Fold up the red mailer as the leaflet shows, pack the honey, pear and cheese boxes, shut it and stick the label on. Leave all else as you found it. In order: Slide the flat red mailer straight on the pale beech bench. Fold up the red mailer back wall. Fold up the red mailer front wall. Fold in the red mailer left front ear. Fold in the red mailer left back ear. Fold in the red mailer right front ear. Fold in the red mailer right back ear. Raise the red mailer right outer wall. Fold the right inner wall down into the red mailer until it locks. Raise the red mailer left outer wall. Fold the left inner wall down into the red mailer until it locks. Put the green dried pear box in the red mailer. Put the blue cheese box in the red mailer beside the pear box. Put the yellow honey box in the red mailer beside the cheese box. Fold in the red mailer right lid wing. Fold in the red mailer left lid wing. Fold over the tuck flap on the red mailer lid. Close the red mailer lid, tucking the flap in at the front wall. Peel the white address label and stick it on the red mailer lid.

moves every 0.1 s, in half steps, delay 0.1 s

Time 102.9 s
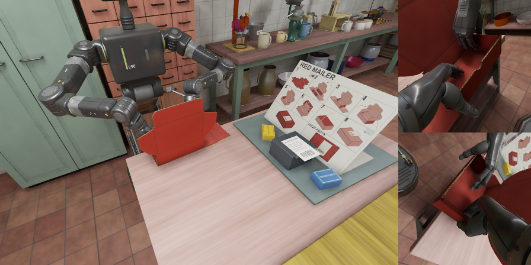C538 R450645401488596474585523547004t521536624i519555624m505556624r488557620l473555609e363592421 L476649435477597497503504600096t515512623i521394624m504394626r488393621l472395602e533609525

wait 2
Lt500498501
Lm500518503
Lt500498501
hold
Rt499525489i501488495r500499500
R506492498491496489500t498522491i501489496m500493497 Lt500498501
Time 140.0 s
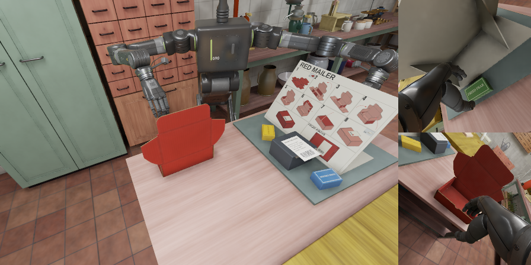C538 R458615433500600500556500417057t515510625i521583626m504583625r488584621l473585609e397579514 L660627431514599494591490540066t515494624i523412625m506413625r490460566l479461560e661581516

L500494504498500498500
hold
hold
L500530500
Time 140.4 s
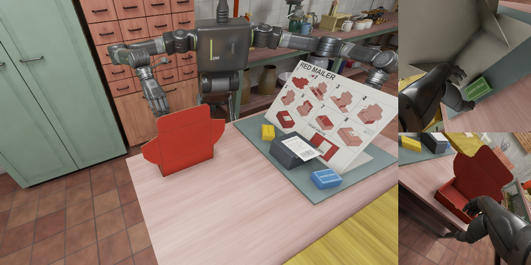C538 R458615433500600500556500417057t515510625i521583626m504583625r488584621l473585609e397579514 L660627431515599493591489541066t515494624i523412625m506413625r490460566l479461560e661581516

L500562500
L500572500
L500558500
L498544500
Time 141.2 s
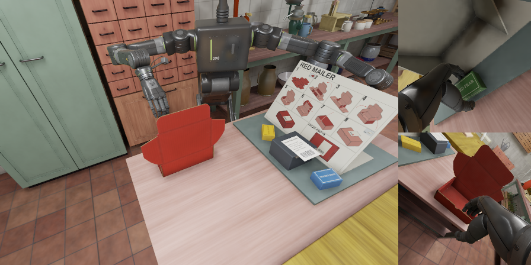C538 R458615433500600500556500417057t515510625i521583626m504583625r488584621l473585609e397579514 L660644431515599493591489541066t515494624i523412625m506413625r490460566l479461560e660587515

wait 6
Lt500494500i501506500m500505500
hold
Li500505500m500505500
Lt500495500i500505500m500505500
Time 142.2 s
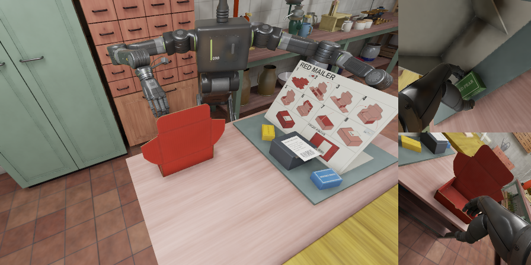C538 R458615433500600500556500417057t515510625i521583626m504583625r488584621l473585609e397579514 L660644431515599493591489541058t515490624i524417625m506416625r490460566l479461560e660587515

Lt500496500i500505500m500505500
Lt500496500i500505500m500505500
Lt500496500i500505500m500505500
Lt500501500i500505500m500505500
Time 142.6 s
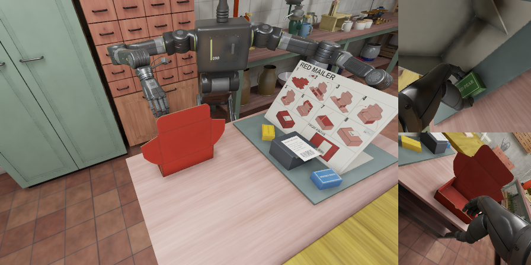C538 R458615433500600500556500417057t515510625i521583626m504583625r488584621l473585609e397579514 L660644431515599493591489541048t515485624i524422625m506422625r490460566l479461560e660587515

Lt500499500i500501500m500501500
Lt500493500i499501500m500501500r500499498l500500499
Lt500487499i499502500m500502499r500500497l501500497
Lt501487499i499504500m500504499r500500497
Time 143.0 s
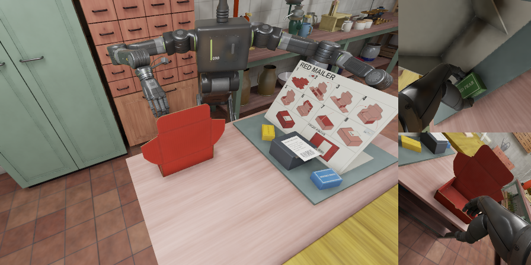C538 R458615433500600500556500417057t515510625i521583626m504583625r488584621l473585609e397579514 L660644431515599493591489541047t515486624i524424625m506424625r490460566l479461560e660587515

Lt501488498i500507499m500507498r500500497l501499497
Li500508499r500500497l501500497
Lr500500497
Lt500488498r500500497l500500498
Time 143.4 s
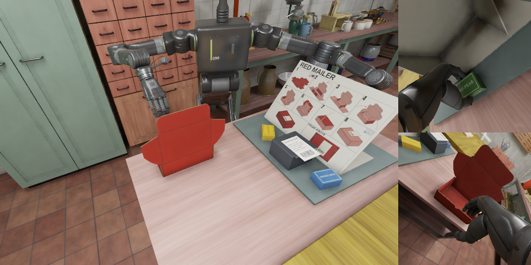C538 R458615433500600500556500417057t515510625i521583626m504583625r488584621l473585609e397579514 L660644431515599493591489541044t515483624i524424626m506424625r490460562l479460556e660587515

hold
L498494502i499506499r500499497l500500498
L498482502
L500466502t501488498l500499498
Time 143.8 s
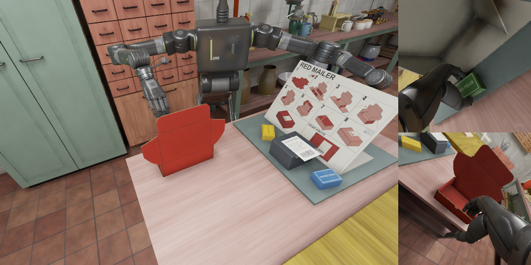C538 R458615433500600500556500417057t515510625i521583626m504583625r488584621l473585609e397579514 L660644431515599493591489541044t515483624i524425626m506424625r490460558l479460553e660587515

L500442502
L500420502r499499499
L498398506496502504500e507464510
L495384514490504507500r500499499l500499499e513460521
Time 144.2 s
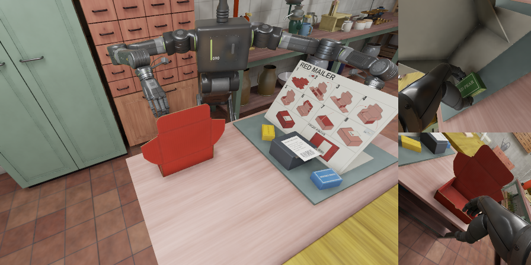C538 R458615433500600500556500417057t515510625i521583626m504583625r488584621l473585609e397579514 L660632431515599493591490540044t515483624i524425625m506424625r490459557l479459552e661584516

L490378531483506509500
L483382549481506511500
L476384569481508513500r499498499
L469388580481508515500
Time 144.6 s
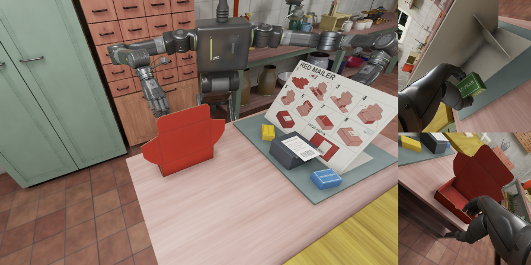C538 R458615433500600500556500417057t515510625i521583626m504583625r488584621l473585609e397579514 L657608438507598481593500537044t515483624i524425625m506424625r490458556l478459551e664577524

L463394590479510515500
L460402594479508515500
L458412596481508515500
L459426592483506515500
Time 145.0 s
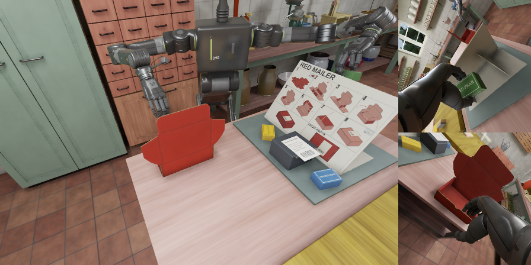C538 R458615433500600500556500417057t515510625i521583626m504583625r488584621l473585609e397579514 L650587455497594467594514531044t515483624i524425625m506425625r490457556l478458551e668573543

L459440582491498514500
L460452572503486514500e492490574
L458458564517472515500e493500556
L456462560529462516500e492496542
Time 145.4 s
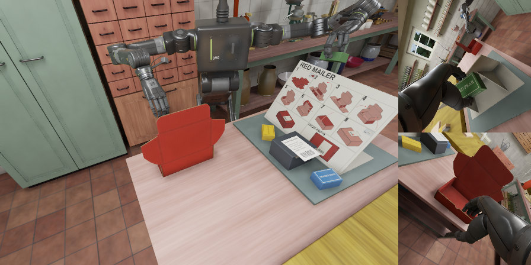C538 R458615434500600500556500417057t515510625i521583626m504583625r488584621l473585609e397579514 L641576471490593463591523535044t515483624i524425625m506425625r490457556l478458551e667570561

L455464557533456516500e492494534
L455470555535456514500
L455472555535456514500
L453476555535454516500
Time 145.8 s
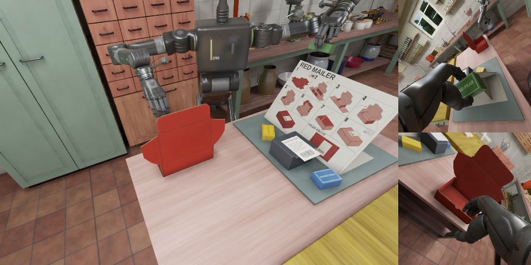C538 R458615434500600500556500417057t515510625i521583626m504583625r488584621l473585609e397579514 L632569484489598482574520565044t515483624i524425625m506425625r490457556l478458551e666569569

L451484553535454516500
L453488549533458514500
L468494530521474509500
hold
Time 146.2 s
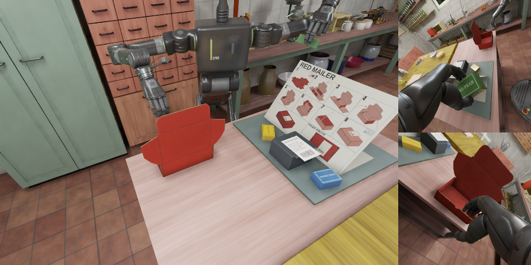C538 R458615434500600500556500417057t515510625i521583626m504583625r488584621l473585609e397579514 L623566496482598500549508587044t515483624i524425625m506425625r490457556l478458551e664567573

L500498500502498502500t502488499
hold
L500498498
hold
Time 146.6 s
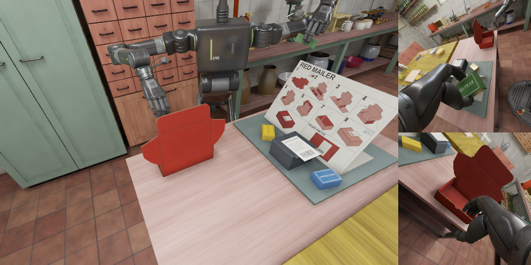C538 R458615434500600500556500417057t515510625i521583626m504583625r488584621l473585609e397579514 L622566496481598502547508588044t516483625i524425625m506425625r490457556l478458551e664567574

B501498499
B505492495
B511483490
B517473484
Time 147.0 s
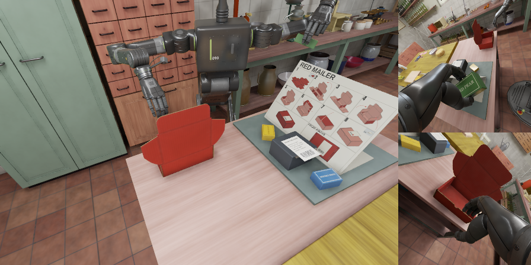C538 R456614434500600500555500417057t515510625i521583626m504583625r488584621l473585609e396579514 L621566495481598501548508587044t516483625i524425625m506425625r490457556l478458551e663567572

B521464480
B526456475
B529450472
B532446469
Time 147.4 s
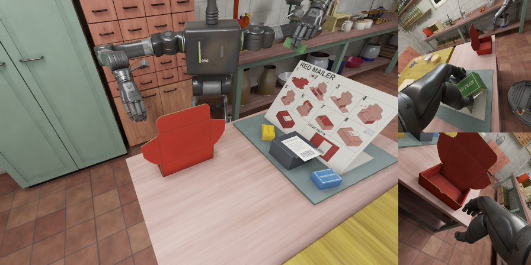C538 R433615427500600500550500413057t515510625i521583626m504583625r488584621l473585609e381579512 L601566478481598503554508584044t516483625i524425625m506425625r490457556l478458551e651567555

B534442467
B535440465
B534440466
Lt500487498i500506499m499505499 B534442466
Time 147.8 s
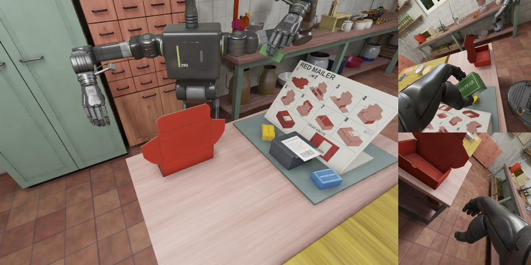C538 R397615422500600500541500409057t515510625i521583626m504583625r488584621l473585609e354579511 L569566455482598505561508578044t516483625i524425625m506425625r490457556l478458551e627567528

B533444468
B531448470
B527453473
B524460477
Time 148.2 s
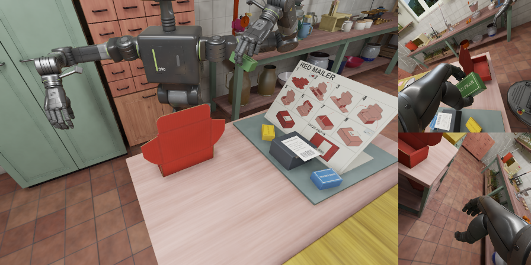C538 R363615419500600500533500405057t515510625i521583626m504583625r488584621l473585609e329579513 L538566437482598507568507573044t515483625i524424625m506424625r490457556l478458551e602567504

B519468482
B514477487
B508486492
hold
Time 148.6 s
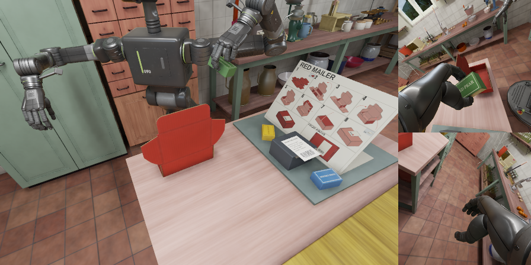C538 R345616419501600500528500404057t515510625i521583626m504583625r488584621l473585609e313579515 L520566428483598508572507569044t515483625i524424625m506424625r490457556l478458551e585567491

hold
hold
hold
hold
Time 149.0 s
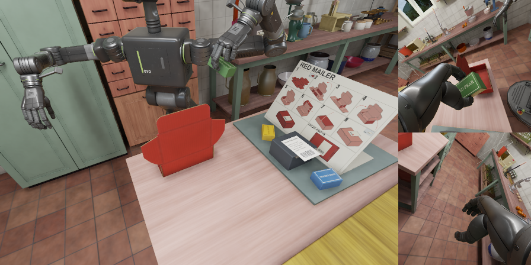C538 R345615420500600500528500404057t515510625i521583626m504583625r488584621l473585609e312579515 L521566429482598507572508569044t515483625i524424625m506424625r490457556l478458551e584567490

hold
hold
hold
hold
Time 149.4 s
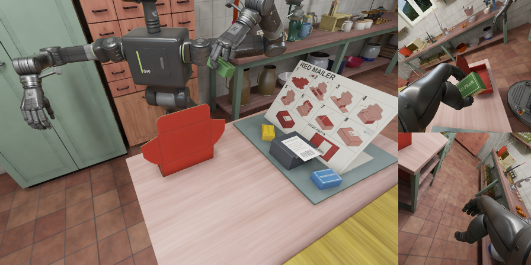C538 R345615420500600500528500404057t515510625i521583626m504583625r488584621l473585609e312579515 L520566428482598507572508569044t515483625i524424625m506424625r490457556l478458551e584567490

L473544480496506494500
L444592461495514486500
L432618456493518482500
L436616460491518481500
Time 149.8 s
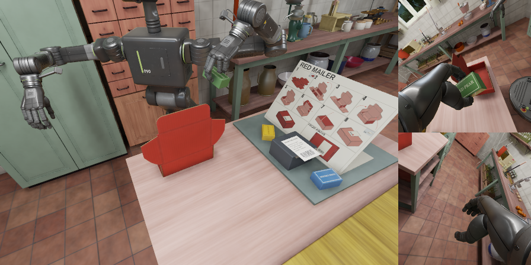C538 R345615420500600500528500404057t515510625i521583626m504583625r488584621l473585609e312579515 L513578424489599506576505564044t515483624i524424625m506424625r490457556l478458551e584567487

L442616467491518481500
L442616469491518481500
L442614469491516483500
L442616469491518483500
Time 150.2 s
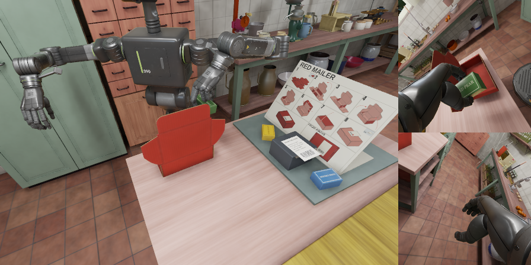C538 R345615420500600500528500404057t515510625i521583626m504583625r488584621l473585609e312579515 L502602417502600501584497554044t515483624i524424625m506424625r489457556l478458551e583569476

L442614469491518481500
L446608471491516483500
L463570480493510490500
L486528491
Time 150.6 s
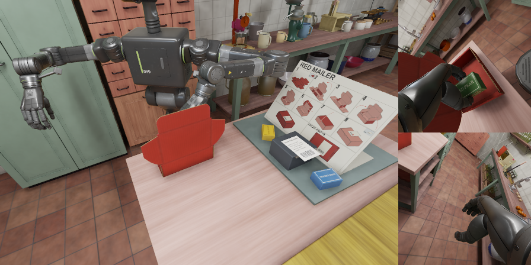C538 R345615420500600500528500404057t515510625i521583626m504583625r488584621l473585609e312579515 L491624411514599495589490545044t515483624i524424625m506424625r489457556l478458551e577578458

hold
hold
hold
hold
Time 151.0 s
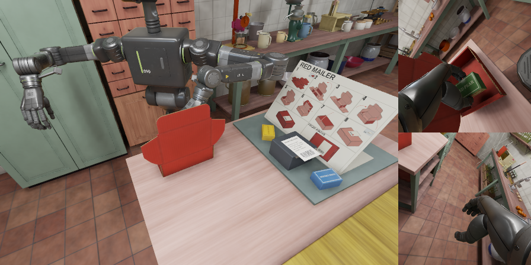C538 R345615420500600500528500404057t515510625i521583626m504583625r488584621l473585609e312579515 L491625410514599494589490544044t515483624i524424625m506424625r489457556l478458551e576580455

hold
L500500498
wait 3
L498528496
L498556494
L498568494500498500500
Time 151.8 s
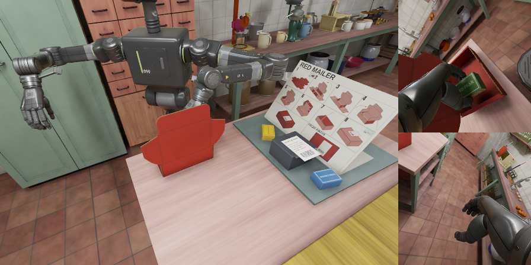C538 R345615420500600500528500404057t515510625i521583626m504583625r488584621l473585609e312579515 L491627410514599494589490544044t515483624i524424625m506424625r489457556l478458551e576581455

L498560496
L498552498
L500546500
L500538500
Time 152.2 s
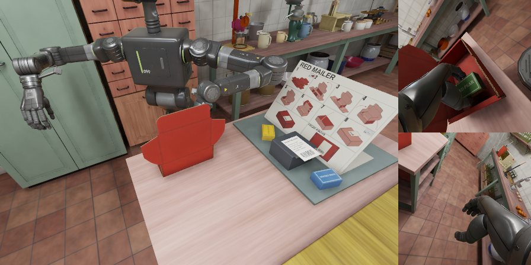C538 R345615420500600500528500404057t515510625i521583626m504583625r488584621l473585609e312579515 L490640409514599494589490545044t515483624i524424625m506424625r489457556l478458551e575584455

L500530500e498500496
L500518500e498498496
hold
hold
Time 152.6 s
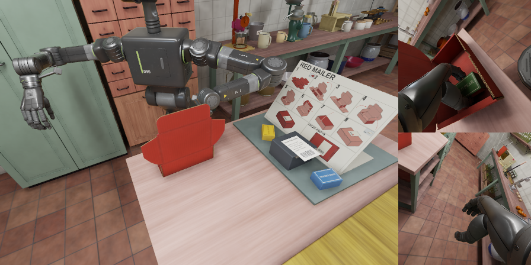C538 R345615420500600500528500404057t515510625i521583626m504583625r488584621l473585609e312579515 L490647409514599494589490545044t515483624i524425625m506424625r489457556l478458551e575585454

hold
Lt500491499i499505500m501504500
Lt500497500i500502500m500501500
Lt500501500i500499500m500499500
Lt500501500i500499500m499499500
Lt500501500i500498500m500498500
L502500500t500502500i500498500m500497500
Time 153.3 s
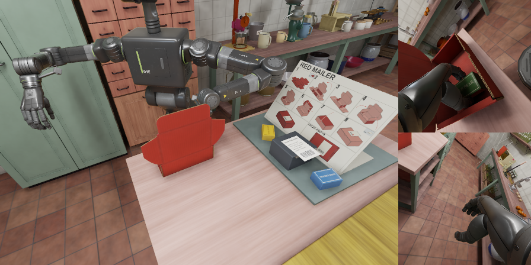C538 R344615420500600500528500404057t515510625i521583626m504583625r488584621l473585609e312580515 L490647409514599494589490545047t515485625i524423626m505423626r489457556l478458551e575585454

Lt500504500i500495500m500496500
Li500497500
Lt500502500i500497500r500502502l500501502
Li500499500
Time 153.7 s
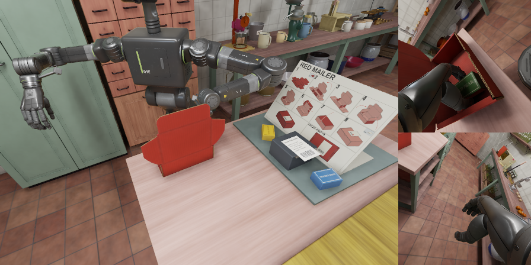C538 R345615420500600500528500404057t515510625i521583626m504583625r488584621l473585609e312580515 L490647409514599494589490545054t515488625i524419626m506419626r490457556l478458551e575585454

Lr500501502
hold
Lt500502500l501500501
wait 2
L500472500
L498444500
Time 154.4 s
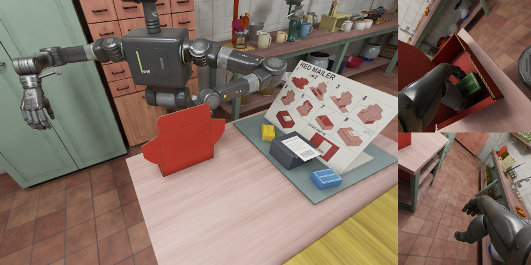C538 R344615420500600500528500404057t515510625i521583626m504583625r488584621l473585609e312579515 L490647409514599494589490545055t515488625i524418626m505419626r490458558l478459553e575585454

L496414506
L497400514502498500500t500499500r500500502l500500501
L508392529508486500500m501500500r500500503l501502503
L526394540514472503500r500500504
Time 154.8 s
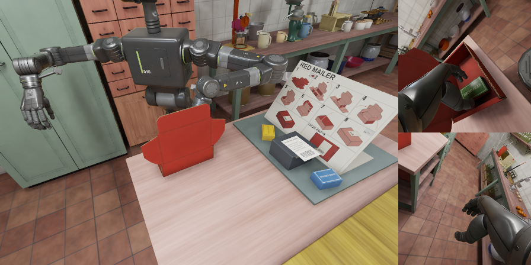C538 R345615420500600500528500404057t515510625i521583626m504583625r488584621l473585609e312579515 L490632410514599494588490545056t515489625i524418626m505419626r490458559l478459553e576582455

L557398549520460505500r500500503l501501503
L585408555522456507500
L599434548522454507500r500500502l500500502
L604460534520454507500r500500502l500500502
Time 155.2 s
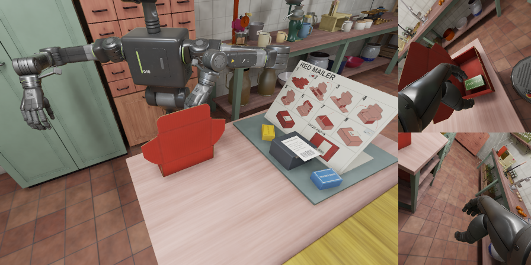C538 R344615420500600500528500404057t515510625i521583626m504583625r488584621l473585609e312580515 L499612420511599508576486564055t515488625i524418626m506419626r490458563l479461557e581572467

L608486510514452507500
L611506488506452504500r500501501e499464612
L616520469500452504500r500501501e493478584
L619524455500452504500
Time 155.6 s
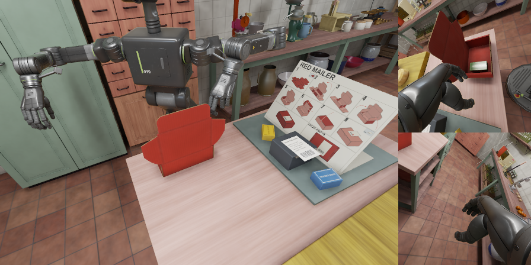C538 R345615420500600500528500404057t515510625i521583626m504583625r488584621l473585609e312579515 L521607424501598519552483584055t515488625i524418626m506419626r490459565l478461559e583562493

L621528445500452502500r500501501
L620530439500452502500
L616528435498452500500
L610524434498456498500
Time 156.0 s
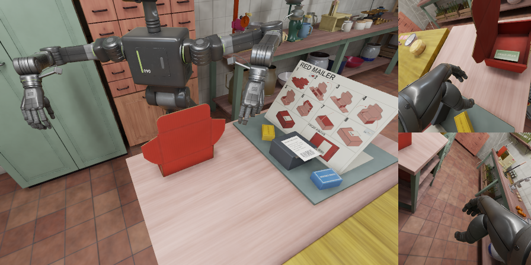C538 R345615420500600500528500404057t515510625i521583626m504583625r488584621l473585609e312579515 L545613414492598518522484596055t515488625i524418626m506419626r490460566l478461559e582560501

L604522434497468490500e504512460
L598520432497482484500
L594518429497488478500
L593516425497490478500
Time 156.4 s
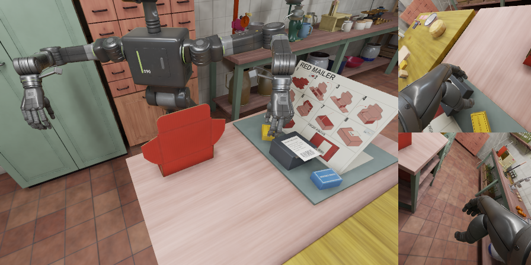C538 R345615420500600500528500404057t515510625i521583626m504583625r488584621l473585609e312580515 L566618401492599515498485599055t515488625i524418626m506419626r490460566l478461559e583561494

L591514421497490478500
L589514417499490478500
L587514411499490476500
L583516409497490476500
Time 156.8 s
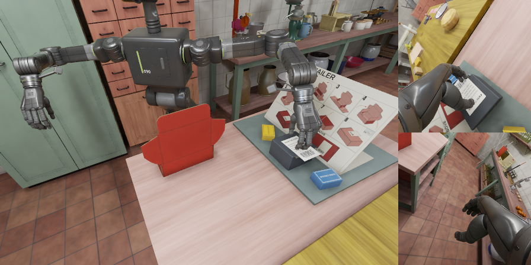C538 R345615420500600500528500404057t515510625i521583626m504583625r488584621l473585609e312579515 L586621386506599514488487598055t515488625i524418626m506419626r490460566l478461559e583566481

L582514405497490478500
L573510408497490480500
L544506438499494486500
L514502473498498492500
